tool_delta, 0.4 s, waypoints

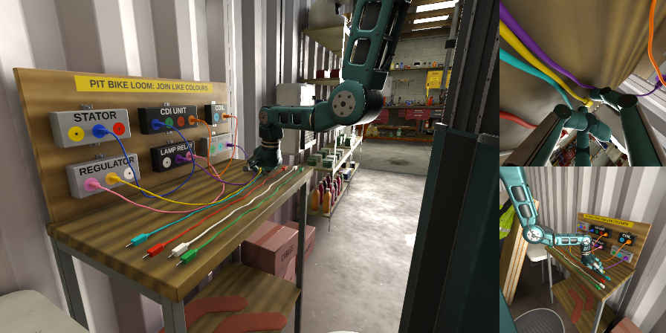R 40 261 882, -15 67 73, -13 -75 65, 31, tips 0 29 106, 19 11 152, -19 11 152. Base. Camera 267, 0 27 96, 100 2 0

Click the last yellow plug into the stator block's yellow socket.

R500500500501498500475t500500499i476486489m523487488
